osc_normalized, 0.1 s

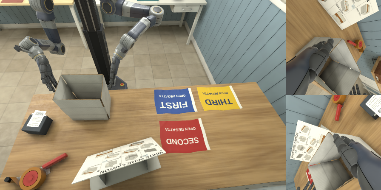R 516 -77 1138, 31 94 -11, 67 -30 -68, 30, tips 55 104 74, 27 144 97, 4 153 102, -17 141 103, -40 122 85. L 524 155 1149, 28 -95 -13, -53 -27 80, 30, tips 56 -104 74, 27 -143 97, 4 -154 102, -18 -145 97, -40 -124 84. Base. Camera 1059 351 1745, -54 6 -84, 6 100 3

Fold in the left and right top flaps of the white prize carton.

[0.022, 0.001, 0.019, 0.012, 0.090, 0.005, 0.39, 0.000, 0.000, 0.000, 0.000, 0.000, 0.000, 0.000, 0.000, 0.000, 0.000, 0.000, 0.000, 0.000, 0.000, 0.000, 0.006, -0.030, -0.003, 0.003, 0.014, 0.002, 0.39, 0.000, 0.000, 0.000, 0.000, 0.000, 0.000, 0.000, 0.000, 0.000, 0.000, 0.000, 0.000, 0.000, 0.000, 0.000, 0.000, 0.000, 0.000]
